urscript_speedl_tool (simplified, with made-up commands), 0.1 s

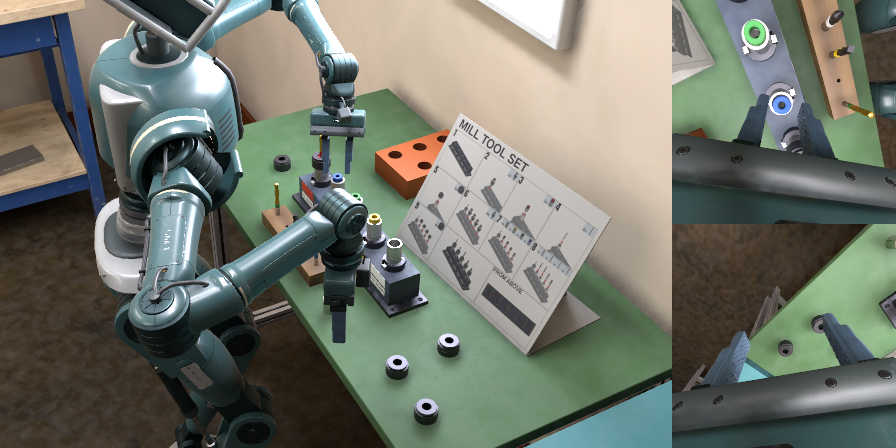R 8 997 1042, 0 100 -1, 8 1 100, 82. L 1 1037 1534, -3 96 -28, -100 0 10, 34. Base. Camera 2014, 0 61 79, 100 0 0

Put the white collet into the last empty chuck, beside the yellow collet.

right: speedl(in_tool([0.038, 0.214, 0.098, 0.00, 0.00, 0.00]), a=5)
right: rq_move(147)
left: speedl(in_tool([-0.024, 0.047, -0.192, -0.01, -0.12, 0.00]), a=5)
left: rq_move(177)
set_base([0.000, 0.000, 0.00])
